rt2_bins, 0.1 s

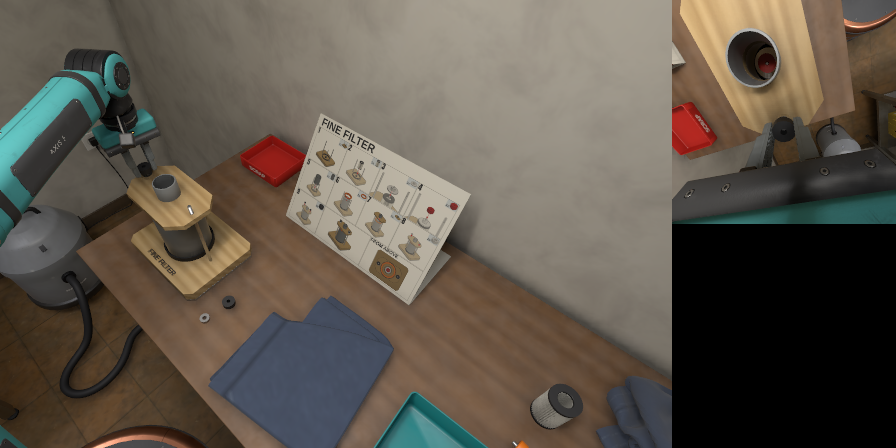R 629 274 1057, 1 0 -100, -96 29 -1, 27. Base. Camera 281 -432 1654, 56 33 -76, 52 -85 1

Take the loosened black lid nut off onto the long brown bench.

0 128 128 128 128 129 170 255 128 128 128
